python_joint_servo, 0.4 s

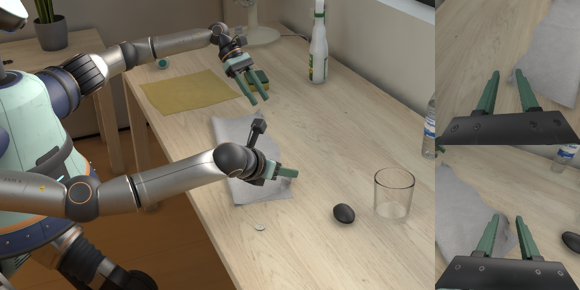R joints 74 -20 -58 33 -96 48 -41, 564 269 49, 20 81 -55, 97 -24 0, 35. L joints 123 112 -111 82 -66 71 -57, 363 601 49, 66 -29 -69, -40 -92 0, 33. Torso joints 150. Camera 945 -752 745, -41 76 -50, 90 44 -7
right.servo_j([1.286, -0.358, -1.020, 0.569, -1.672, 0.832, -0.719])
right.gripper.move(0.035)
left.servo_j([2.154, 1.960, -1.930, 1.428, -1.154, 1.236, -0.988])
left.gripper.move(0.033)
torso.move(0.150)

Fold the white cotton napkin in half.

right.servo_j([1.245, -0.360, -1.022, 0.545, -1.663, 0.806, -0.774])
left.servo_j([2.153, 1.990, -1.991, 1.450, -1.145, 1.181, -1.019])
